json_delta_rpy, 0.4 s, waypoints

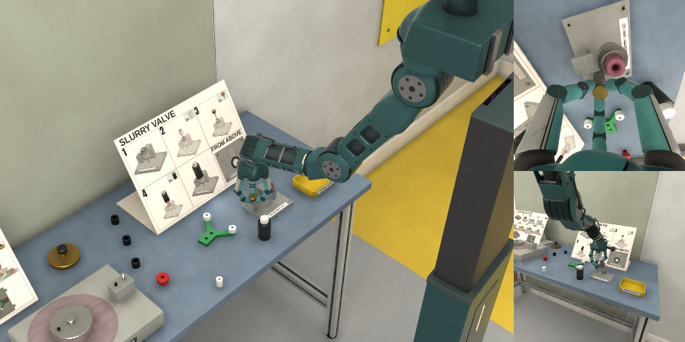R 544 -11 59, 0 0 -100, -67 75 0, 21, tips 0 -17 152, 16 9 152, -17 10 152. Base. Camera -454 1200 1497, 48 -59 -65, -78 -63 0

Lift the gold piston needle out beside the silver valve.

{"arm": {"position": {"x": 0.1, "y": 0.3, "z": 0.1}, "rotation": {"roll": 0.1, "pitch": 0.0, "yaw": 0.0}, "grip": 0.17, "thumb": {"thumb_x": 0.0, "thumb_y": -2.5, "thumb_z": 0.1}, "index": {"index_x": 1.4, "index_y": 0.7, "index_z": 0.2}, "middle": {"middle_x": -2.3, "middle_y": 1.5, "middle_z": 0.0}}, "base": {"forward": 0.1, "left": 0.0, "turn_left": 0.0}}
